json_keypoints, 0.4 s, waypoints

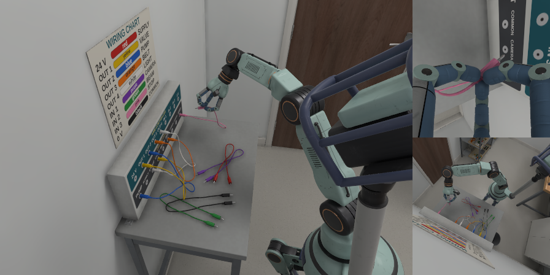R 594 -208 172, 45 35 -82, 88 -35 33, 6, tips 0 -10 133, 10 6 127, -9 6 133. Base. Camera 131 664 829, 35 -68 -64, -89 -45 -2
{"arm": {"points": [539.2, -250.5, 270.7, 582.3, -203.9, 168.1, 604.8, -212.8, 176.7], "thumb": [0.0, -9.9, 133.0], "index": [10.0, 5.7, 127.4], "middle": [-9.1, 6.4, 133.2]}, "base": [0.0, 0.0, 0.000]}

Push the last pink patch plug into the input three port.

{"arm": {"points": [586.1, -213.4, 260.7, 649.6, -185.8, 162.3, 662.1, -200.2, 168.3], "thumb": [0.0, -4.6, 128.4], "index": [9.5, 5.1, 127.8], "middle": [-0.4, -0.4, 125.9]}, "base": [-0.3, -0.4, 0.000]}
